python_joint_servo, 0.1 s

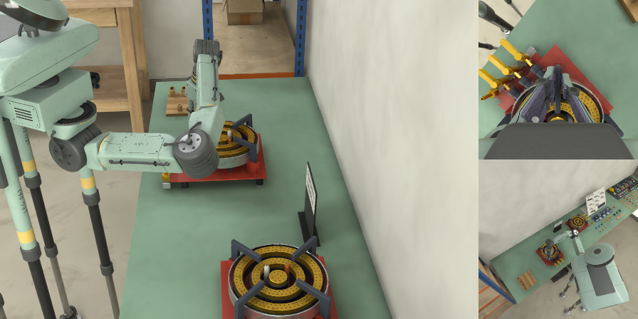R joints 2 97 -66 117 117 -97 -43, 393 352 125, -23 8 -97, 29 96 1, 11. Torso joints 619. Base. Camera 1183 -987 1005, -36 75 -56, 90 43 -1
arm.servo_j([0.037, 1.689, -1.159, 2.036, 2.041, -1.696, -0.744])
arm.gripper.move(0.011)
torso.move(0.619)
base.move(0.000, 0.000, 0.000)

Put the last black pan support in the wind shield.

arm.gripper.move(0.022)
